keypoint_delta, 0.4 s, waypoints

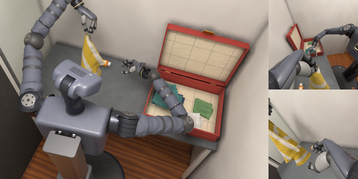R 14 1209 943, -88 48 3, 4 0 100, 39, tips 15 21 124, 21 75 125, 4 76 125, -12 77 121, -28 79 109. L -178 982 999, -5 88 -47, -100 0 10, 0, tips 16 -39 125, 22 -49 125, 2 -47 125, -13 -47 121, -28 -49 109. Base. Camera 1484, 6 83 55, 100 -7 0

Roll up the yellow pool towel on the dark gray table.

R474532512479450496479449505t500496500i500500500m500499500r500500500l500500500 L500500500t503467483i497520490m503509495l500499500 B500500500
